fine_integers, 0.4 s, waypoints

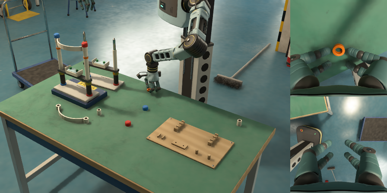R 429 -500 1050, 0 0 -100, 29 -96 0, 29, tips 18 -23 131, 19 23 131, -19 23 131, -19 -22 131. L 313 174 733, 0 0 -100, -20 -98 0, 32, tips 18 24 109, 19 -24 109, -19 -24 109, -19 24 109. Base. Camera 1188 1710 1787, -40 -75 -52, -88 47 0
42867,-49982,105039,-31075,-4566,-11,2945,1834,-2313,13132,1857,2251,13083,-1857,2267,13096,-1857,-2239,13070,31257,17395,73314,31264,-3081,-3,3226,1835,2437,10929,1857,-2409,10930,-1857,-2411,10902,-1857,2430,10905,0,0,0

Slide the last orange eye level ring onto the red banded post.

42895,-49982,105025,-31083,-4566,-1,2957,1833,-2309,13135,1857,2260,13078,-1857,2297,13103,-1857,-2272,13078,31246,17365,73079,31265,-3072,-24,1654,1834,1614,10534,1857,-1264,10426,-1857,-1237,10423,-1857,1253,10428,1,3,-1
